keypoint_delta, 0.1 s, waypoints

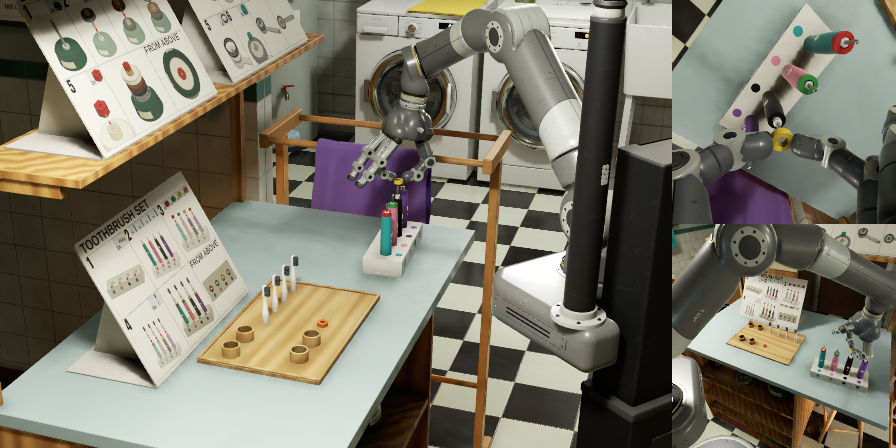R 146 839 2299, -16 98 -6, -92 -17 -35, 15, tips 0 -22 158, 30 106 171, 0 16 160, -30 100 174. Camera 1867, 0 38 92, 100 0 0

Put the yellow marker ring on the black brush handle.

R499514499486497496512502507t500502499i500504497m500496498r500500500
